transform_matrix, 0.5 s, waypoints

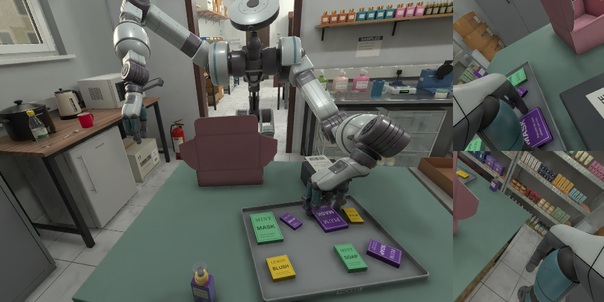R 657 -450 170, 0 0 -100, 100 0 0, 16, tips 21 33 153, 23 83 155, 9 54 93. L 888 190 24, 1 -2 -100, -28 96 -2, 46, tips 21 -12 153, 21 -101 154, 9 -55 91. Base. Camera 1409 -10 479, -89 -12 -45, -10 99 -7
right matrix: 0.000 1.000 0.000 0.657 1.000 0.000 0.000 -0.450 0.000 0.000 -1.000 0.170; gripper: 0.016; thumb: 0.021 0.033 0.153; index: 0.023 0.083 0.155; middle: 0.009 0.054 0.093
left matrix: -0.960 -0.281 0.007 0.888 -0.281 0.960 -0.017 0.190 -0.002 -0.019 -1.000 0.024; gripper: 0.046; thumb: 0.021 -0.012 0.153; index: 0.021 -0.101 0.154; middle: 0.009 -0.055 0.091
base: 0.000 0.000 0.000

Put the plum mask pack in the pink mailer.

right matrix: 0.001 1.000 0.000 0.657 1.000 -0.001 0.000 -0.450 0.000 0.000 -1.000 0.170; index: 0.022 0.084 0.155; middle: 0.009 0.055 0.093
left matrix: -0.960 -0.281 0.007 0.888 -0.281 0.960 -0.018 0.190 -0.002 -0.020 -1.000 0.024; gripper: 0.026; thumb: 0.022 -0.024 0.153; index: 0.022 -0.090 0.154; middle: 0.009 -0.054 0.083
